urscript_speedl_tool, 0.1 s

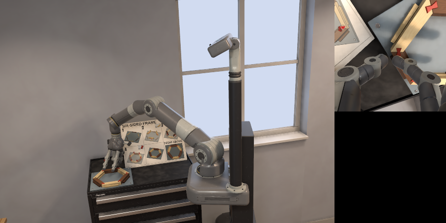R -386 942 1935, -3 100 -2, -36 -3 -93, 6, tips 0 -16 175, 30 120 161, 0 13 177, -30 123 158. Base. Camera 1007, -2 30 95, 100 7 0

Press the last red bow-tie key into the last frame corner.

speedl(in_tool([-0.144, -0.008, 0.001, 0.01, -0.45, 0.44]), a=5)
rq_move(250)
set_thumb([0.000, 0.000, 0.000])
set_index([0.000, 0.015, -0.007])
set_middle([0.000, 0.014, 0.009])
set_ring([0.000, 0.012, -0.007])
set_base([0.000, 0.000, 0.00])
